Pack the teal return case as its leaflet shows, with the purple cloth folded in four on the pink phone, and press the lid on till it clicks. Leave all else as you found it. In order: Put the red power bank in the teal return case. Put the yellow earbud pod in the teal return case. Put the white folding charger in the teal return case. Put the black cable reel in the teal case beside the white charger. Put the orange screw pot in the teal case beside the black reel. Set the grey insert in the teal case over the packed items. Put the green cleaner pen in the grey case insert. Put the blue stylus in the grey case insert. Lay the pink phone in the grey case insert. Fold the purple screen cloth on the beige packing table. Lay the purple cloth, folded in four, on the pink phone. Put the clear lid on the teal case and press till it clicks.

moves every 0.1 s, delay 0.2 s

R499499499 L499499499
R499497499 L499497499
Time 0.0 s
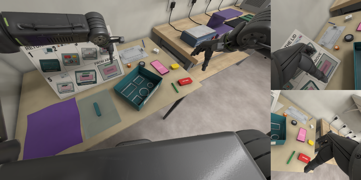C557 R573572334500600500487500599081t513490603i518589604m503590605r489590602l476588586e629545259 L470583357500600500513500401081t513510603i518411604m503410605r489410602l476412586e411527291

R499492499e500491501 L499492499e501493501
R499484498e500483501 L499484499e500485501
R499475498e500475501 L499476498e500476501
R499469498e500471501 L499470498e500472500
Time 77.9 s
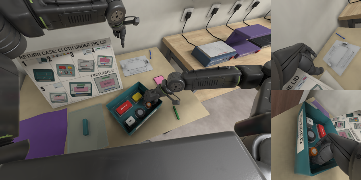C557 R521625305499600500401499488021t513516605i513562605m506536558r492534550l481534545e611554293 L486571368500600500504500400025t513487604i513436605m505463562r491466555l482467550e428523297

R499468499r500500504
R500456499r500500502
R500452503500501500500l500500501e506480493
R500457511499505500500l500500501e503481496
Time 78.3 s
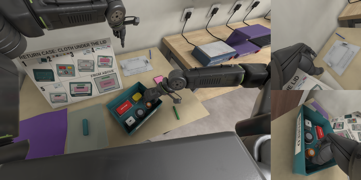C558 R521620305499600500401499488021t513516605i513562605m506536562r492533554l482533549e612552292 L486571368500600500504500400027t513488604i513433605m505463563r491466556l482467550e427523296

R501470525499510500500e501485499 Lm500500499
R501485539498516501500
R502496549498520501500
R502501554498523501500
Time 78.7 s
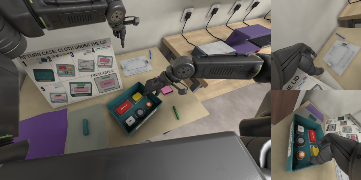C557 R522605309499600499400499494021t513516605i513562605m506536562r492533555l482533550e613546290 L486571368500600500504500400028t513488604i513433605m505463563r491466556l482467550e427523297

R503503555499523500500 L501508505500497502500
R503503555500523500500 L504524517502492507500
R503503555500523501500e486497514 L506540527502488512500
R504503555499523501500 L507549532502486515500
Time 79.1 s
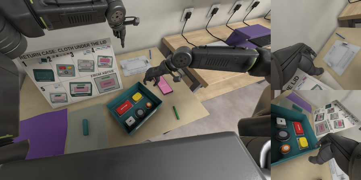C557 R522604327498600497402498520021t513516605i513562605m506536562r492533555l482533550e611545293 L486572369499600500505500400028t513489604i513433605m505463562r491466556l482467550e428523297

R504503555499523501500 L503552529502486515500
R503503555499524500500 L497553524502487514500e548549511
R502503555500524500500 L487552516502488512500e531553506
R502503555500523500500 L476552508502491508500e509553505
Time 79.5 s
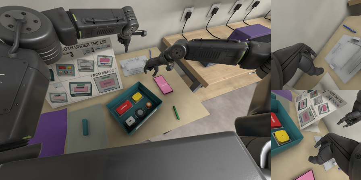C558 R524605347495600495411498546021t513516605i513562605m506536562r492533555l482533550e605544298 L488587379483599500520503402028t513489604i513433605m505463562r491466556l482467550e445532303

R502503555500523500500 L474549502502494505500
R502503554500523500500 L479544499e494543500
R502502554500523500500 L489533498501498501500
R503503554500523501500 L495520498
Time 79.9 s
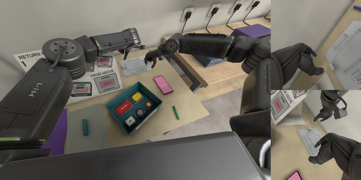C558 R525606367494600495428499569021t513516605i513562605m506536562r492533555l482533550e597544304 L481605384473596499531507405028t513489604i513433605m505463562r491466556l482467550e451549305

R503504554500524501500 L498509498
R503505553499524500500
R502509544500520500500
R501518529500513500500
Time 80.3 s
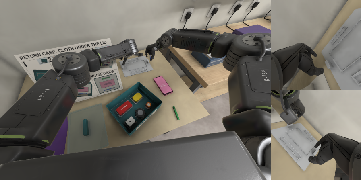C558 R526608387491599495450500586021t513516605i513562605m506536562r492533555l482533550e586547311 L479616384472596499532508406028t513489604i513433605m505463562r491466556l482467550e451558304

R501521515501507499500
R500516506
R500508501
R499502499501500500500e495501501
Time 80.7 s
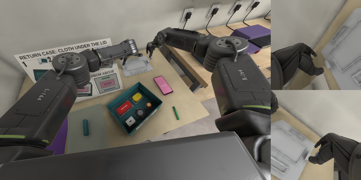C558 R527613399490599495467501594021t513516605i513563605m506536562r492533555l482533550e575552315 L479616384472596499532508406028t513489604i513433605m505463562r491466556l482467550e451558304

hold
hold
hold
hold
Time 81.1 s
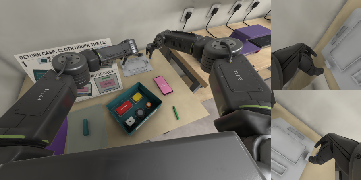C558 R526615400490599496467500595021t513516605i513562605m506536562r492533555l482533550e573552316 L479615384472596499532508406028t513489604i513433605m505463562r491466556l482467550e450558304

hold
hold
hold
R499498497 L498499498
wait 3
R499510497t500497500i500503500 L500510498
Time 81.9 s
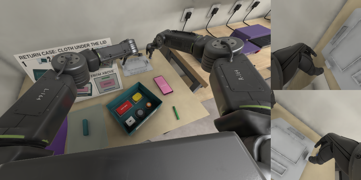C558 R526615400490599496467500595021t513516605i513562605m506536562r492533555l482533550e573552315 L478615384472596499532508406028t513489604i513433605m505463562r491466556l482467550e450558304

R499520496t500495500i500505500 L500520497e506518497
R500524497 L500524497e508521497
R500521498500501500500 L499521497
R500517498 L499517497
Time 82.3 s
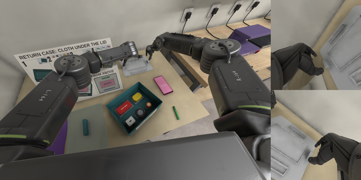C558 R526619400490599496467500594026t513513605i513566605m506536562r492533555l482533550e573554316 L479619383472596499532508406028t513489604i513433605m505463562r491466556l482467550e451560304

R499514497 L499514497
R499508497 L500509498
hold
R499500498
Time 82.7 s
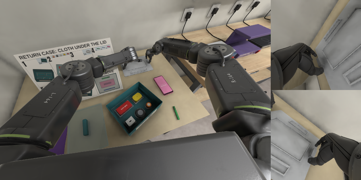C558 R527626399490599496468500595028t513511605i513567605m506536562r492533555l482533550e571558315 L479626383472596499532508406028t513489604i513433605m505463562r491466556l482467550e452565303

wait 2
Rt500504500i500497500 Lt500497500i500503500
Rt500506500i500495500 Lt500495500i500505500
Rt500506500i500495500 Lt500495500
Rt500505500i500495500 Lt500496500i500504500
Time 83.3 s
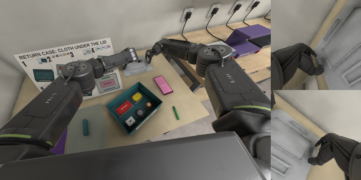C558 R526626399490599496468500595027t513512605i513567605m506536562r492533555l482533550e571559315 L479626383472596499532508406027t513488604i513433605m505463562r491466556l482467550e453566303

Rt500504500i500495500 Lt500496500i500504500
Rt500504500i500495500 Lt500496500
Rt500504500i500495500 Lt500496500i500503500
Rt500506499i501494499 Lt500496500i500504500
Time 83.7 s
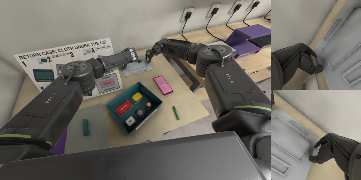C558 R526626399490599496468500595017t513518605i513560605m506536562r492533555l482533550e571559315 L479626383472596499532508406019t513483604i513439605m505463562r491466556l482467550e453566303

Rt501517495i502484495m500500498r499500498l500501498 Lt500496499r500500499
Rt502527490i504474490m500500497l500500498 Lt501485496i502514496m500500498r500500498l500500498
Rt503528489i505473488r500500497 Lt502475491i503524491m500500497r500500497
Rt503529489i505471488m500500497l501500498 Lt503473489i504527489
Rr500500498 Lt503472489i504527489m500500497r500500498l501500498
Rm500500497r500500498l501501498 Lr500500498
R500497498r500500498l500500498 L499497498m500500497r500500498l501500498
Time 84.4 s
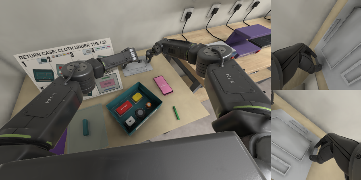C558 R526626399490599496468500595013t513521604i512557605m506536559r492533553l482533547e571559315 L479627383472596499532508406013t513478604i512442605m505463559r492466553l482467548e453566303

R499490498 L499490498i504528489r500500498l500500498
R499481498m500500498r500500498l500500498 L499481498
R500471497 L500471497m500500498r500500498l500500498
R504464494e511478499 L503465495
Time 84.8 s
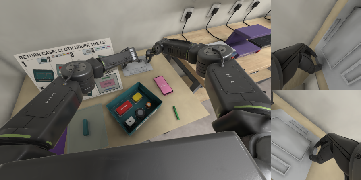C558 R527626399490599496468500595013t513521604i513557605m506536556r492533550l482533545e571558315 L479626383472596499532508406013t513478604i513442605m505463556r492467551l483467546e452566303

R513461487m500501499r500501499l500501499 L512461489e497479503
R523461480 L523461482m500499498r500499499l500499499e504468503
R531461475 L531461476
R534462473 L534462473500500501500
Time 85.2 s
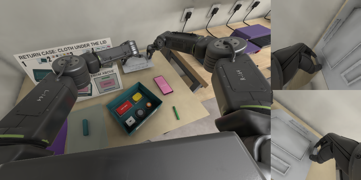C558 R528614398490599497468500595013t513521604i513557605m506537554r492533549l482534544e577550314 L480615382472596499532508406013t512478604i512442605m505463554r492467549l482467544e449560304

R534462472m500501499r499501499l500501500 L534462472e523446496
R531464473 L531465474r500499499l500499499e526450493
R521475481 L520475481e519467494
R510487490 Le511486497
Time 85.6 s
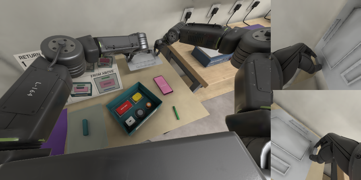C558 R539601390490599497468500595014t513521604i513557605m506538553r492534548l482535543e592541307 L492601373471596500531509406014t512478604i512442605m505462553r492466548l482466543e453543304

R502496497
Rr500501499 Lr499499499
hold
hold
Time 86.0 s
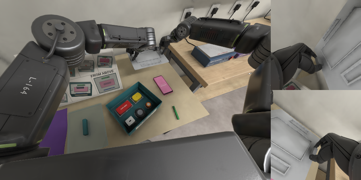C557 R545595386490599497468500595014t514521604i514557605m506538553r491535548l482535543e598538303 L497595369471596499532509406014t513478604i512442605m505462553r492465547l482465543e457535303

B497495505
B491486514
B484475525
B478465534
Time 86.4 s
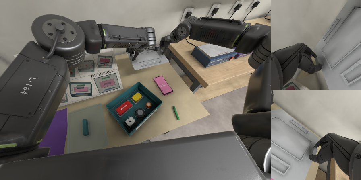C558 R545595385490599496468500595014t514521604i514557605m506538553r491536547l482535543e599538303 L497596369471596499532509406014t513478604i512442605m505462553r491464547l482465542e458535302

B474457542
B471450548
B469446553
B467444555
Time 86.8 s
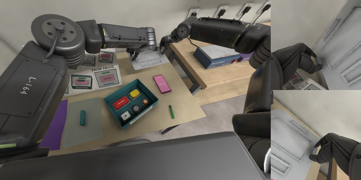C558 R545595385490599496468500595014t514521604i514557605m506538553r491536547l482535543e599538303 L498595369471596499532509406014t513478604i512442605m505462553r491464547l482465542e458534303

B467444555
B468446553
B471450550
B474456544
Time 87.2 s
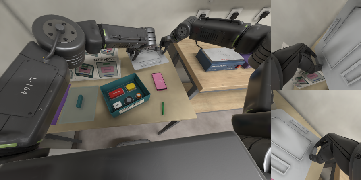C558 R545595385490599496468500595014t514521604i514557605m506538553r491536547l482535543e598538303 L497596369471596499532509406014t513478604i512442605m505462553r491464547l482465542e458535303

B478463536
B483473527
L498499499 B489483517
hold
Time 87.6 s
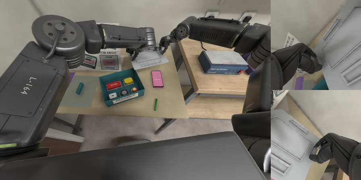C557 R544595386490599496468500595014t514521604i514557605m506538553r491536547l482535543e597538304 L497596370471596499532509406014t513478604i512442605m505462553r491464547l482465542e457535303

hold
Lt502473490
hold
hold
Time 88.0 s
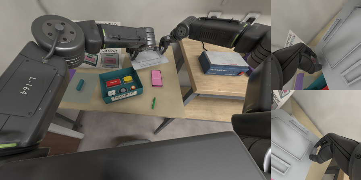C557 R544595386490599496468500595014t514521604i514557605m506538553r491536547l482535543e597538304 L497596370471596499532509406014t512478604i512442605m505462553r491464547l482465542e457535303

hold
hold
hold
hold
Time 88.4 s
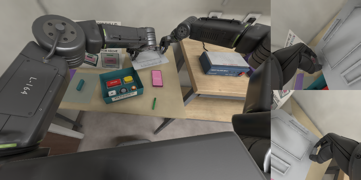C558 R545595385490599496468500595014t514521604i514557605m506538553r491536547l482535543e598538303 L497595369471596499532509406014t512479604i512442605m505462553r491464547l482465542e458535303

hold
hold
R489501485 L489501485e488492500
R478503472 L479504472e474483498
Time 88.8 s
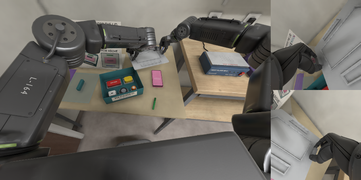C558 R545595385490599496468500595014t514521604i514557605m506538553r491536547l482535543e598538303 L497596369471596499532509406014t512479604i512442605m505462553r491464547l482465542e458535303

R470505463 L471505463e467476495
R469505460 L469505460e472472492
R470506460 L470505460e480468489
R470506461 L470506461e481470488
